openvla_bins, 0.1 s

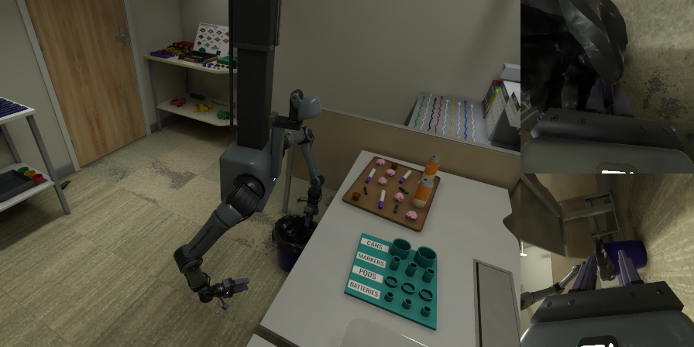R -74 565 1581, 92 -8 37, -14 84 52, 41. L 299 317 1945, -16 96 25, 64 -9 76, 17. Base. Camera 1581, 4 -83 -56

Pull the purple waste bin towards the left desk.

128 128 128 128 128 128 110 128 129 128 131 129 127 154 128 128 128
